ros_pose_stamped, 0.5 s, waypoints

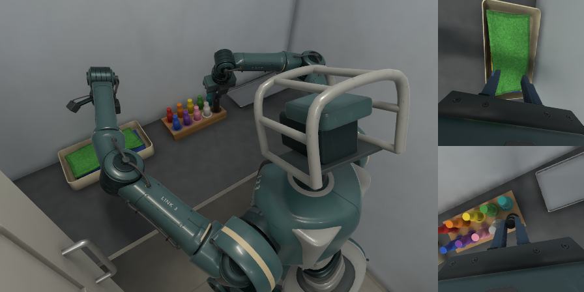R 538 -220 112, 35 -15 -93, -40 -92 0, 18. L 647 189 154, 23 14 -96, 91 -39 16, 44. Base. Camera -73 391 781, 47 -47 -75, -72 -69 -2
right_pose: {position: {x: 0.5380, y: -0.2200, z: 0.1118}, orientation: {x: 0.961, y: -0.200, z: 0.188, w: 0.038}}
right_gripper: {position: 0.0178}
left_pose: {position: {x: 0.6474, y: 0.1891, z: 0.1544}, orientation: {x: 0.821, y: 0.553, z: 0.138, w: 0.005}}
left_gripper: {position: 0.0442}
base: {forward: 0.0000, left: 0.0000, turn_left: 0.000}

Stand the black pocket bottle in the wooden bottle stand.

right_pose: {position: {x: 0.5380, y: -0.2199, z: 0.0999}, orientation: {x: 0.961, y: -0.200, z: 0.188, w: 0.038}}
right_gripper: {position: 0.0120}
left_pose: {position: {x: 0.6473, y: 0.1891, z: 0.1545}, orientation: {x: 0.821, y: 0.553, z: 0.138, w: 0.005}}
